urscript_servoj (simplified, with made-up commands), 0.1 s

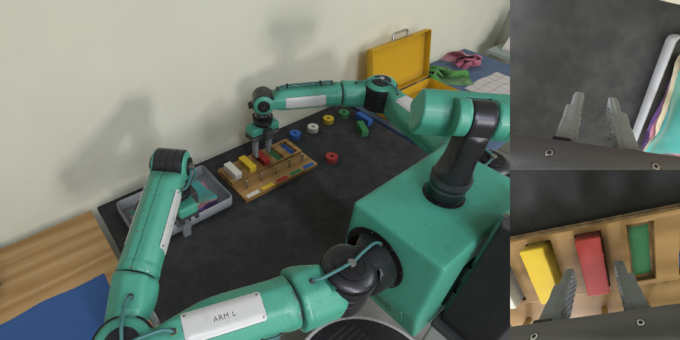R joints 95 14 -97 70 96 -85 58, 690 -30 913, 0 1 -100, -3 -100 -1, 44. L joints 97 76 -80 119 -80 103 -46, 460 400 1015, 1 0 -100, 100 0 1, 26. Torso joints 556. Base. Camera -149 629 1748, 60 -45 -65, -60 -80 0
right: servoj([1.6573, 0.2454, -1.6960, 1.2300, 1.6837, -1.4915, 1.0055])
right: rq_move(154)
left: servoj([1.6959, 1.3336, -1.3964, 2.0794, -1.4047, 1.8024, -0.8079])
left: rq_move(194)
set_torso([0.556])
set_base([0.000, 0.000, 0.0000])

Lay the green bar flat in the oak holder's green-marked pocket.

right: servoj([1.6766, 0.2688, -1.6823, 1.2483, 1.6932, -1.5164, 1.0197])
